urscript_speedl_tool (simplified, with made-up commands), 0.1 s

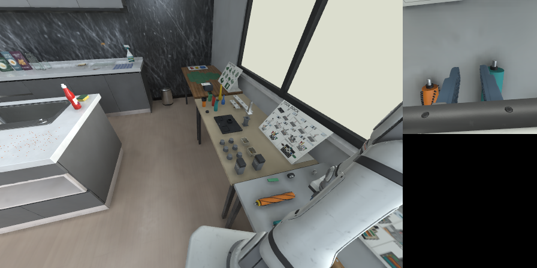R 542 661 257, 16 99 -1, 27 -5 -96, 28. Base. Camera 735, 0 66 75, 100 0 0

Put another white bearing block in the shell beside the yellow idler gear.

speedl(in_tool([0.087, -0.194, 0.011, -0.02, 0.07, 0.69]), a=5)
rq_move(190)
set_base([0.000, 0.000, 0.00])
